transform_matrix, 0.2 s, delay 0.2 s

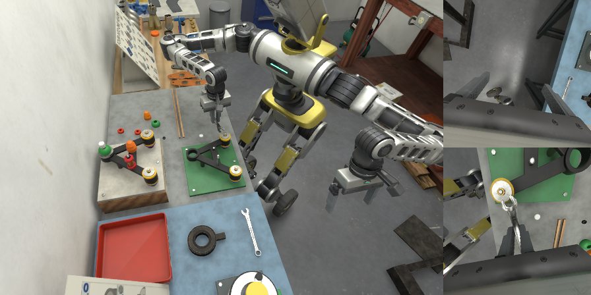R 288 -131 107, 0 1 -100, 94 -34 0, 12. L 303 434 208, 13 22 -97, 87 -50 0, 110. Base. Camera 793 411 836, -45 -44 -78, -73 68 3
right matrix: 0.337 0.942 0.000 0.288 0.942 -0.337 0.007 -0.131 0.007 -0.003 -1.000 0.107; gripper: 0.012
left matrix: 0.484 0.866 0.128 0.303 0.837 -0.500 0.222 0.434 0.256 -0.001 -0.967 0.208; gripper: 0.110
base: 0.000 0.000 0.000

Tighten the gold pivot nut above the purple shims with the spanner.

right matrix: 0.312 0.950 0.002 0.287 0.950 -0.312 0.011 -0.128 0.011 -0.001 -1.000 0.104; gripper: 0.000
left matrix: 0.484 0.866 0.128 0.303 0.837 -0.500 0.222 0.434 0.256 0.000 -0.967 0.208
